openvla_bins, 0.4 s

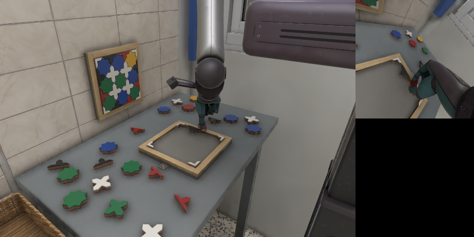R 81 16 788, 0 89 46, 12 -46 88, 5, tips 15 31 124, 16 58 125, 7 45 62, -10 43 56, -22 42 50. Base. Camera 449, -1 -89 -47

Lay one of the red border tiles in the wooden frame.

142 144 101 129 180 155 0 128 128 128 128 128 128 128 128 128 128 128 128 128 128 128 128 128 128
